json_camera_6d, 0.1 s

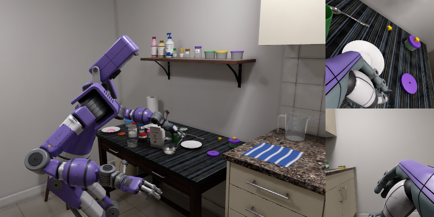R -25 334 1013, 83 55 10, 33 -34 -88, 35, tips 15 22 124, 24 72 125, 6 72 125, -10 40 66. L 136 192 1757, 63 61 -48, -45 -22 -87, 0, tips 16 -40 124, 24 -51 125, 6 -51 124, -10 -43 56. Base. Camera 710, -2 -97 -23
{"right": {"position": [-0.025, 0.334, 1.013], "rotation": [0.452, -0.765, 0.459, 0.327, -0.337, -0.883], "gripper": 0.035, "thumb": [0.015, 0.022, 0.124], "index": [0.024, 0.072, 0.125], "middle": [0.006, 0.072, 0.125], "ring": [-0.010, 0.040, 0.066]}, "left": {"position": [0.136, 0.192, 1.757], "rotation": [0.629, -0.765, -0.137, -0.451, -0.216, -0.866], "gripper": 0.000, "thumb": [0.016, -0.040, 0.124], "index": [0.024, -0.051, 0.125], "middle": [0.006, -0.051, 0.124], "ring": [-0.010, -0.043, 0.056]}, "base": [0.000, 0.000, 0.000]}

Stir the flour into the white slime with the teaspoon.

{"right": {"position": [-0.025, 0.334, 1.013], "rotation": [0.451, -0.765, 0.459, 0.327, -0.337, -0.883], "gripper": 0.035, "thumb": [0.015, 0.022, 0.124], "index": [0.024, 0.072, 0.125], "middle": [0.006, 0.072, 0.125], "ring": [-0.010, 0.040, 0.065]}, "left": {"position": [0.138, 0.194, 1.742], "rotation": [0.628, -0.766, -0.137, -0.451, -0.215, -0.866], "gripper": 0.000, "thumb": [0.020, -0.060, 0.116], "index": [0.021, -0.040, 0.120], "middle": [0.005, -0.043, 0.120], "ring": [-0.010, -0.043, 0.056]}, "base": [0.000, 0.000, 0.000]}
